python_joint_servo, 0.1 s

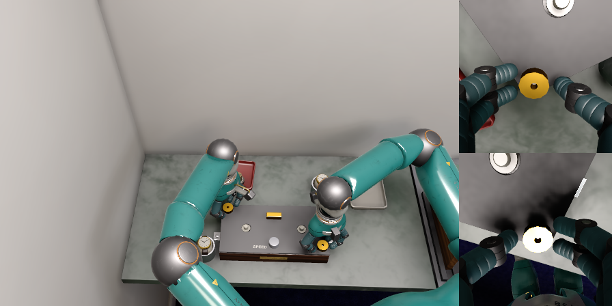R joints 124 46 -61 119 104 -101 -161, 377 -15 871, -1 0 -100, -10 -99 0, 32, tips 0 -25 145, 12 24 146, -12 24 146. L joints 151 57 -115 84 -57 77 165, 585 146 871, 0 -1 -100, -47 88 -1, 34, tips 0 26 146, 12 -24 147, -12 -25 147. Torso joints 293. Base. Camera -27 391 1963, 56 -24 -79, -45 -89 -4
right.servo_j([2.172, 0.797, -1.066, 2.076, 1.824, -1.755, -2.810])
right.gripper.move(0.032)
right.move_thumb(0.000, -0.025, 0.145)
right.move_index(0.012, 0.024, 0.146)
right.move_middle(-0.012, 0.024, 0.146)
left.servo_j([2.642, 1.000, -2.002, 1.467, -1.003, 1.341, 2.875])
left.gripper.move(0.034)
left.move_thumb(0.000, 0.026, 0.146)
left.move_index(0.012, -0.024, 0.147)
left.move_middle(-0.012, -0.025, 0.147)
torso.move(0.293)
base.move(0.000, 0.000, 0.000)

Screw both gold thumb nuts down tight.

right.servo_j([2.171, 0.799, -1.065, 2.080, 1.823, -1.753, -2.803])
right.gripper.move(0.028)
right.move_thumb(0.000, -0.022, 0.145)
right.move_index(0.012, 0.021, 0.146)
right.move_middle(-0.012, 0.021, 0.146)
left.servo_j([2.641, 1.000, -2.001, 1.467, -1.004, 1.341, 2.871])
left.gripper.move(0.026)
left.move_thumb(0.000, 0.021, 0.146)
left.move_index(0.012, -0.019, 0.147)
left.move_middle(-0.012, -0.020, 0.147)
